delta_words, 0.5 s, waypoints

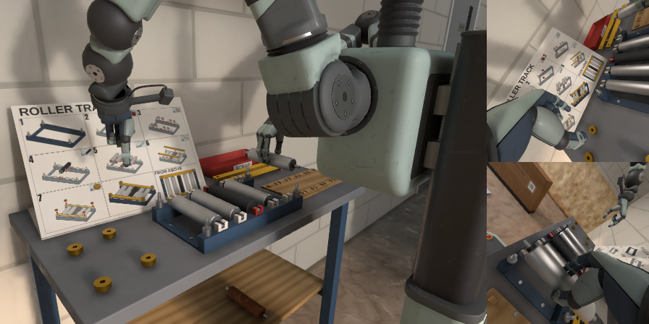R 82 253 872, 2 100 -1, -71 1 -71, 31, tips 12 17 104, 20 60 106, 5 61 105, -8 36 47. L -221 182 614, 1 100 0, 34 0 -94, 29, tips 13 -11 104, 12 -67 105, 5 -37 62, -8 -34 55. Base. Camera 375, 1 29 96, 100 -2 0

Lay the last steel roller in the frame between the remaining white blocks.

R left 24 down 49 near 25 tipleft 1 close 15t502517496i499490498m500492497r500500500 L right 0 tipaway 0t500501500i500500500m500500499r500500499 B500500500
